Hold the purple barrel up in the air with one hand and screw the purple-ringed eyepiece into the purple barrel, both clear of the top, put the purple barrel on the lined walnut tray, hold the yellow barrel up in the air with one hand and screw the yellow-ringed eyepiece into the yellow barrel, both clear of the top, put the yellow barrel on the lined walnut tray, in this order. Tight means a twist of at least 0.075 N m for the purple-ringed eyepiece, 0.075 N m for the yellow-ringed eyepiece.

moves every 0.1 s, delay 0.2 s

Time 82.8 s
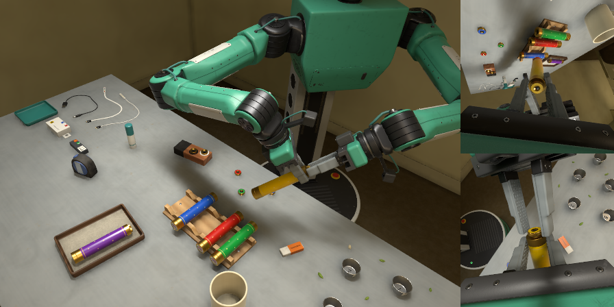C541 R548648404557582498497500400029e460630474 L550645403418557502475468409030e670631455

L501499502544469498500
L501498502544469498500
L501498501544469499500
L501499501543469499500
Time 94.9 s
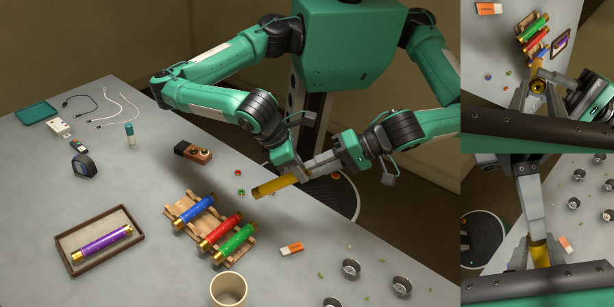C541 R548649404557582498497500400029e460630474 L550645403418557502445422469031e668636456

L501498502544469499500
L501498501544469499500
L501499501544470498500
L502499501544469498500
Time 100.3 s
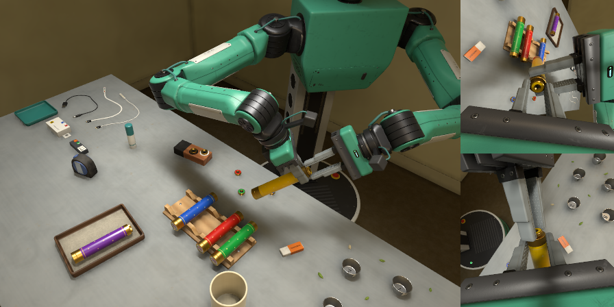C541 R548649404557582498497500400029e460630474 L550645403418557503450427546024e666638456

hold
hold
L501498502518487499500
L501499502537474499500
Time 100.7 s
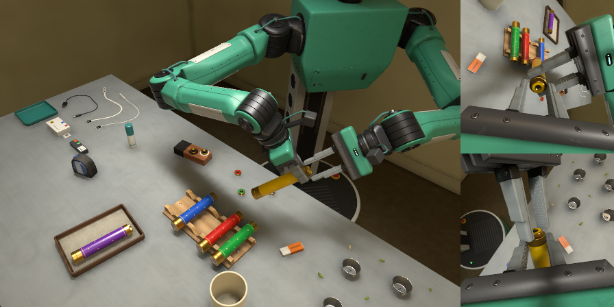C541 R548648404557582498497500400029e460630474 L550645403418557502456434561031e666639456

L501499502543470499500
L501499501543470499500
L501498501542470499500
L501498502542470499500
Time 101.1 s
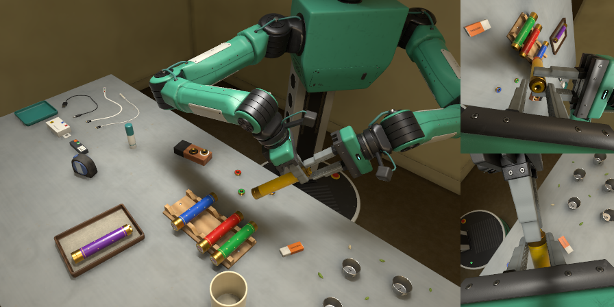C541 R548649404557582498497500400029e460630474 L550645403418557502443418501031e667637456

L501498502543470499500
L501499501543470499500
L500499501543470499500
L501499502543470499500e501490498
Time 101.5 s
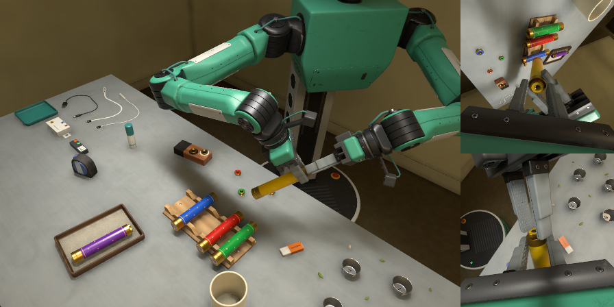C541 R548648404557582498497500400029e460630474 L550645403418557502459443429031e668635456

L501499502543470499500
L501499501543470499500
L501499501543470499500
L501498501543470498500
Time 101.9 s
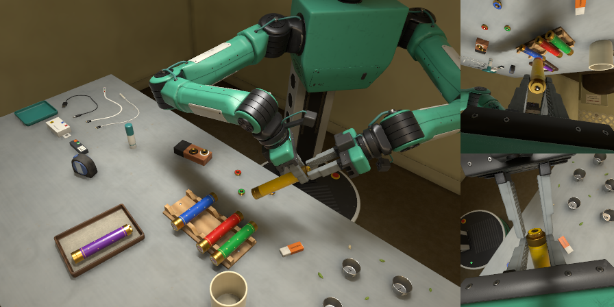C541 R548648404557582498497500400029e460630474 L550645403418557503500504400031e669631455

L501498502542470498500
L501499502542470499500
L501499501543470499500
L501499501543470499500
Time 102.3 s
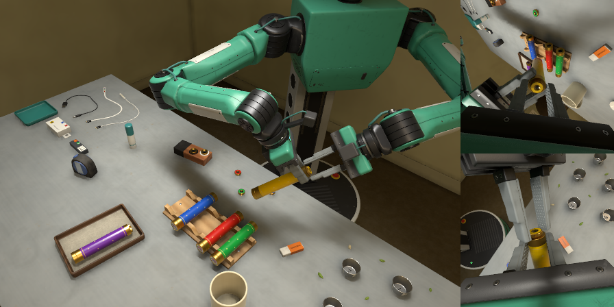C541 R548649404557582498497500400029e460630474 L550645403418557502541562433031e670626454

L501498502542470498500
L501499502543470498500
L501499501543470499500
L501499501543470499500
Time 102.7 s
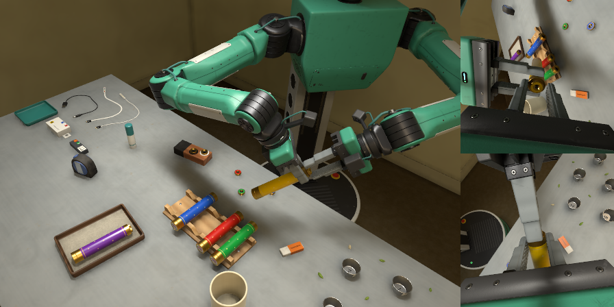C541 R548649404557582498497500400029e460630474 L550645403418557503557582508031e672622454

L501498501543470498500
L501499502540472498496
L501499502524482499500
L501499501508494500496
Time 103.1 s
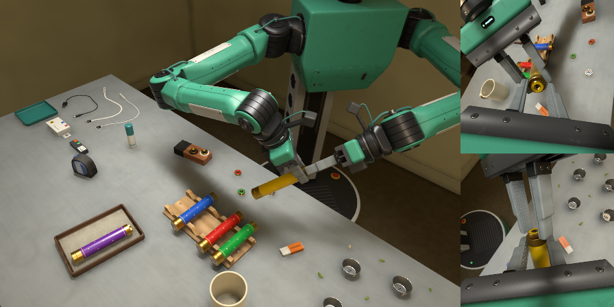C541 R548649404557582498497500400029e460630474 L550645403418557503538551577029e672616454

hold
L501499502500500500496
hold
L501498502500500500496
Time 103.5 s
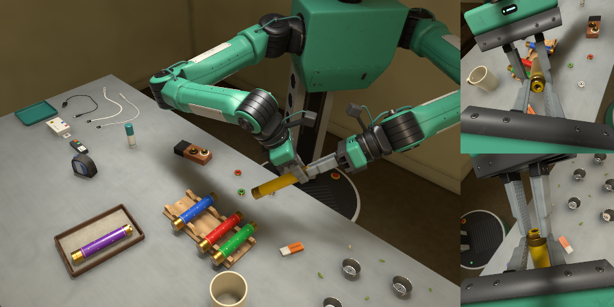C541 R548649404557582498497500400029e460630474 L550645403418557502530539587021e672613454

L501498502497502500500
L501499501481513501496
L501499502465525501500
L501499502458530501500
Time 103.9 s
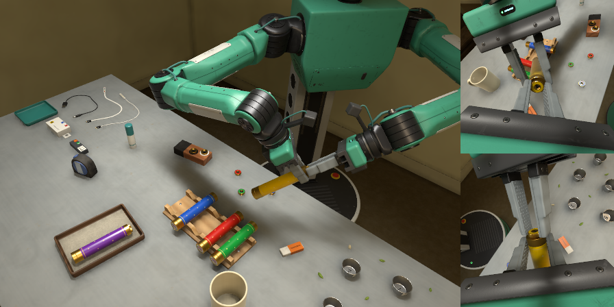C541 R548648404557582498497500400029e460630474 L550645403418557502530540586021e672613454

L501499502457530502500
L501499502457530502500
L501499502457530502500
L501499502457531501505
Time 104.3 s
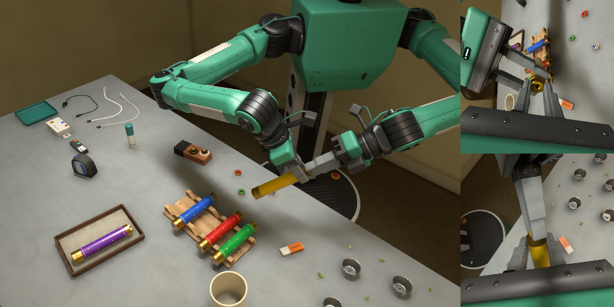C541 R548649404557582498497500400029e460630474 L550645403418557502556580522021e672619454

L501499502457531501500
L501499502457530502500
L502499502457530502500
L502499502458530501500
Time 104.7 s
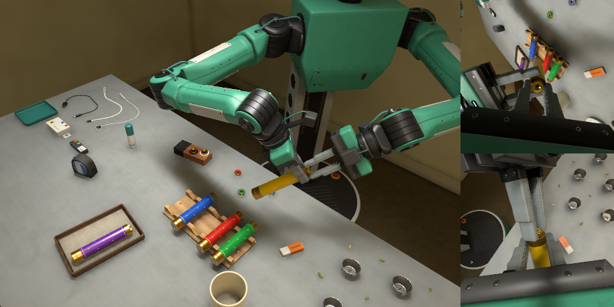C541 R548649404557582498497500400029e460630474 L550645403418558502547568444021e671625454

L501499501458531501500
L501499501457531501500
L502500501457530502500
L502499501457530502500
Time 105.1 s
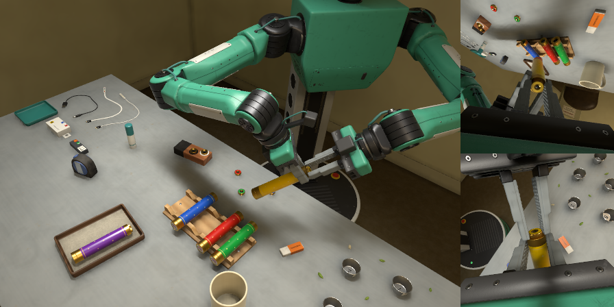C541 R548649404557582498496500400029e460630474 L550645403418558502508515401021e669630455

L502499501457531501500
L502499501457530501500
L502500501457530501500
L502499501457530501500
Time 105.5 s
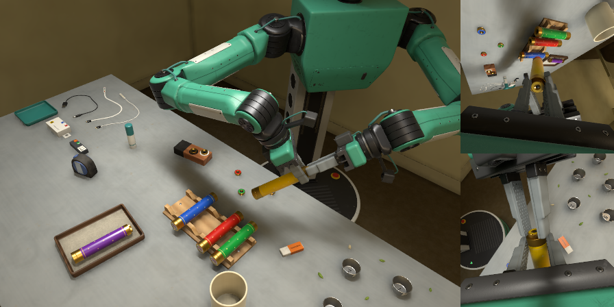C541 R548649404557582498496500400029e460630474 L550645403418557503464452420021e668633455

L501499501457530501500
L501499501456531501500
L501499502456531501500
L501499502456531502505
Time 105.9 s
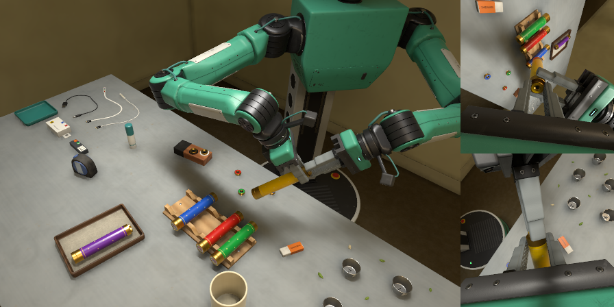C541 R548649404557582498497500400029e460630474 L550645403418557502444421477021e667636456

L501499501460528501500
L501499501475517501500
L501499501491506500500
hold
